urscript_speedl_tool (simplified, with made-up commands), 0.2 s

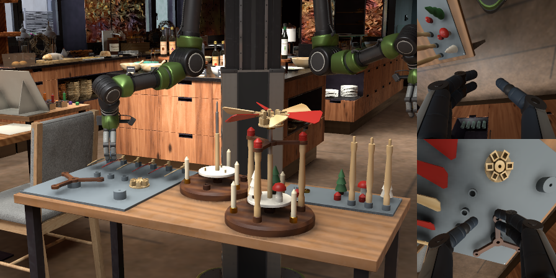R -332 440 1837, 0 100 -7, 6 -7 -100, 29, tips 0 -24 146, 12 22 147, -12 22 146. L 664 291 1750, 1 99 -13, 71 9 70, 32, tips 0 25 145, 12 -24 146, -12 -24 146. Base. Camera 539, 0 21 98, 100 1 0

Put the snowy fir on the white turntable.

right: speedl(in_tool([0.000, 0.000, 0.000, 0.00, 0.00, 0.00]), a=5)
right: rq_move(196)
right: set_thumb([0.000, 0.000, 0.000])
right: set_index([0.000, 0.000, 0.000])
right: set_middle([0.000, 0.000, 0.000])
left: speedl(in_tool([0.009, -0.151, 0.141, 0.01, 0.09, -0.02]), a=5)
left: rq_move(190)
left: set_thumb([0.000, 0.000, 0.000])
left: set_index([0.000, 0.000, 0.000])
left: set_middle([0.000, 0.000, 0.000])
set_base([0.000, 0.000, 0.00])
